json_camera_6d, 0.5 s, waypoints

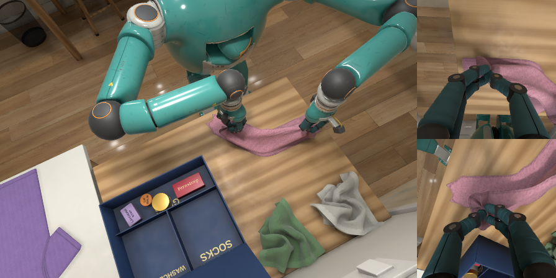R 75 -45 834, 9 37 92, 86 43 -26, 0, tips 0 -8 146, 12 5 148, -12 4 146. L 322 -37 804, 10 38 92, -90 42 -8, 0, tips 0 4 146, 12 -3 147, -12 -3 147. Base. Camera 852, -9 -38 -92
{"right": {"position": [0.075, -0.045, 0.834], "rotation": [0.494, -0.822, 0.282, 0.864, 0.430, -0.263], "gripper": 0.000, "thumb": [0.000, -0.008, 0.146], "index": [0.012, 0.005, 0.148], "middle": [-0.012, 0.004, 0.146]}, "left": {"position": [0.322, -0.037, 0.804], "rotation": [0.417, 0.822, -0.387, -0.903, 0.421, -0.080], "gripper": 0.000, "thumb": [0.000, 0.004, 0.146], "index": [0.012, -0.003, 0.147], "middle": [-0.012, -0.003, 0.147]}, "base": [0.000, 0.000, 0.000]}

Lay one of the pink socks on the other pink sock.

{"right": {"position": [0.066, -0.058, 0.871], "rotation": [0.494, -0.823, 0.282, 0.864, 0.429, -0.262], "gripper": 0.000, "thumb": [0.000, 0.015, 0.134], "index": [0.012, -0.015, 0.138], "middle": [-0.012, -0.011, 0.138]}, "left": {"position": [0.320, -0.050, 0.841], "rotation": [0.417, 0.823, -0.386, -0.904, 0.421, -0.079], "gripper": 0.000, "thumb": [0.000, -0.017, 0.133], "index": [0.012, 0.015, 0.138], "middle": [-0.012, 0.014, 0.138]}, "base": [0.000, 0.000, 0.000]}
